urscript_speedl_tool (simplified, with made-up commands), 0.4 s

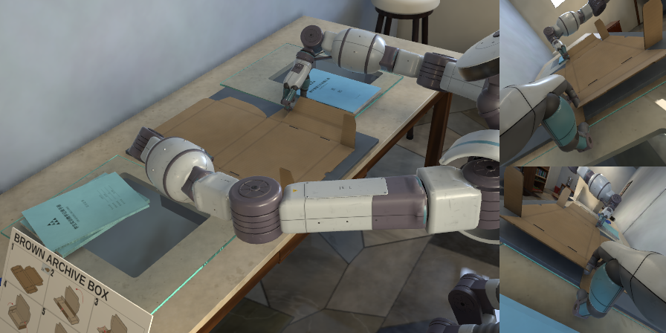R 114 1082 1833, -9 99 -12, -60 -15 -78, 23, tips 24 28 134, 25 88 135, 9 55 93. L -202 1082 1424, 8 99 12, -60 14 -78, 23, tips 24 -28 133, 25 -88 135, 8 -54 93. Base. Camera 1102, -2 59 81, 100 4 0

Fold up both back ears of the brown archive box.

right: speedl(in_tool([0.000, -0.003, 0.019, 0.00, 0.00, 0.00]), a=5)
right: rq_move(205)
right: set_thumb([0.000, 0.000, 0.000])
right: set_index([0.000, 0.000, 0.000])
right: set_middle([0.000, 0.000, 0.000])
left: speedl(in_tool([0.001, 0.003, 0.016, 0.00, 0.00, 0.00]), a=5)
left: rq_move(206)
left: set_thumb([0.000, 0.000, 0.000])
left: set_index([0.000, 0.000, 0.000])
left: set_middle([0.000, 0.000, 0.000])
set_base([0.000, 0.000, 0.000])
